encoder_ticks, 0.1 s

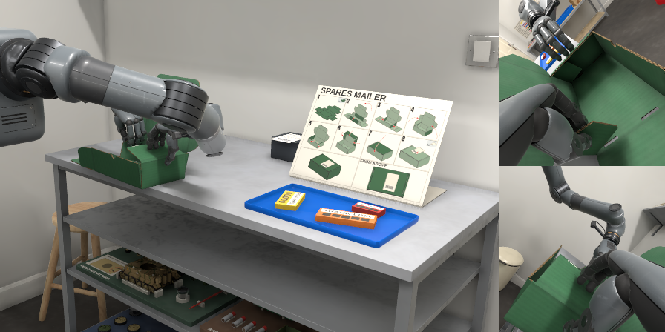R joints 41 72 -66 98 -27 44 81, 492 -105 893, 4 46 -89, 7 89 46, 55, tips 17 11 123, 27 83 125, 6 82 125, -16 83 121. L joints 40 50 -38 102 88 -70 -52, 565 118 869, 13 -1 -99, 5 100 -1, 0, tips 17 -39 122, 24 -52 123, 6 -52 124, -13 -53 120. Torso joints 621. Base. Camera -570 -1277 1307, 75 60 -28, 63 -78 2
2520,2869,1295,3167,1737,2551,2968,55,17,11,123,27,83,125,6,82,125,-16,83,121,2499,2616,1618,3208,3044,1251,1459,0,17,-39,122,24,-52,123,6,-52,124,-13,-53,120,621,0,0,2048

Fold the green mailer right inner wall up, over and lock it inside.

2522,2868,1293,3165,1734,2551,2971,55,16,11,124,27,83,125,6,82,125,-16,83,121,2424,2654,1626,3305,2966,1341,1444,0,21,-67,109,23,-34,115,6,-43,118,-14,-52,119,621,0,0,2048
